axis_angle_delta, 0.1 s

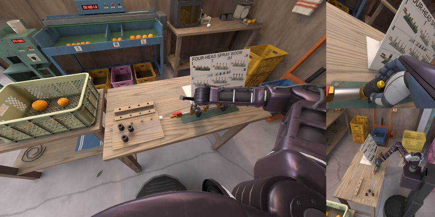R 479 -247 102, 0 0 -100, 87 -49 0, 26, tips 11 20 104, 20 59 105, 5 58 105, -8 33 50, -18 33 45. Base. Head -9 52. Camera 125 -14 574, 61 -10 -79, -16 -99 0

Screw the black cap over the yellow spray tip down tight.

position: -0.1 -0.1 0.0; rotation: 0.13 0.06 -0.99 0.5; gripper: 3.2; thumb: 0.1 -0.2 0.0; index: 0.0 0.4 0.0; middle: 0.0 0.4 0.0; ring: 0.0 0.0 0.0; little: 0.0 0.0 0.0
base: 0.0 0.0 0.0
